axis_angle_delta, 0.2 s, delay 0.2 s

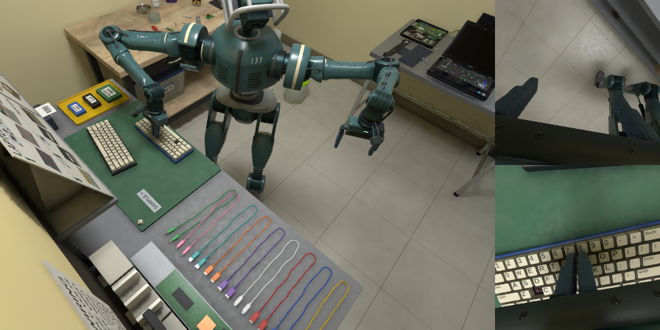R 301 -316 861, 15 -9 -98, -48 -88 1, 5. L 322 472 1069, 0 0 -100, 0 -100 0, 110. Base. Camera 1074 210 1825, -60 -8 -80, -24 97 8

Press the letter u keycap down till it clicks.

right position: 0.0 0.0 -0.5; gripper: 0.0
